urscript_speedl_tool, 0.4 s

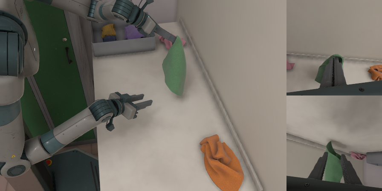R -4 889 801, 62 47 63, -71 0 70, 40. L 118 691 966, 78 62 11, 29 -20 -94, 3. Base. Camera 1029, -1 73 68, 100 1 0

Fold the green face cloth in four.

speedl(in_tool([0.000, 0.000, -0.001, 0.00, 0.00, 0.01]), a=5) # right
rq_move(176) # right
speedl(in_tool([-0.015, 0.066, 0.006, 0.08, 0.10, -0.08]), a=5) # left
rq_move(255) # left
set_base([0.000, 0.000, 0.000])
